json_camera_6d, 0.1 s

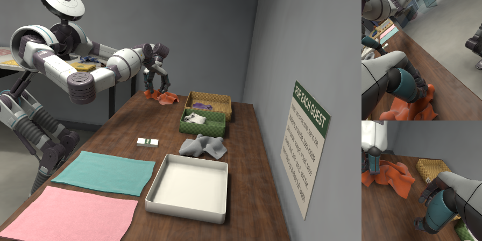R -136 -174 1947, -9 94 32, 85 -9 52, 40, tips 21 28 153, 30 88 155, 6 88 154. L -204 -210 2144, -9 94 33, 31 -29 91, 0, tips 20 -50 153, 30 -60 154, 5 -60 154. Base. Camera 1402, 9 -94 -33
{"right": {"position": [-0.136, -0.174, 1.947], "rotation": [-0.523, -0.323, 0.789, 0.847, -0.094, 0.523], "gripper": 0.040, "thumb": [0.021, 0.028, 0.153], "index": [0.030, 0.088, 0.155], "middle": [0.006, 0.088, 0.154]}, "left": {"position": [-0.204, -0.210, 2.144], "rotation": [-0.946, -0.187, 0.264, 0.310, -0.286, 0.907], "gripper": 0.000, "thumb": [0.020, -0.050, 0.153], "index": [0.030, -0.060, 0.154], "middle": [0.005, -0.060, 0.154]}, "base": [0.000, 0.000, 0.000]}

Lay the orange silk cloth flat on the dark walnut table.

{"right": {"position": [-0.131, -0.173, 1.961], "rotation": [-0.574, -0.316, 0.755, 0.813, -0.114, 0.570], "gripper": 0.037, "thumb": [0.021, 0.031, 0.153], "index": [0.030, 0.086, 0.155], "middle": [0.006, 0.088, 0.154]}, "left": {"position": [-0.204, -0.210, 2.145], "rotation": [-0.946, -0.187, 0.263, 0.309, -0.287, 0.907], "gripper": 0.000, "thumb": [0.023, -0.066, 0.148], "index": [0.029, -0.051, 0.151], "middle": [0.006, -0.055, 0.152]}, "base": [0.000, 0.000, 0.000]}
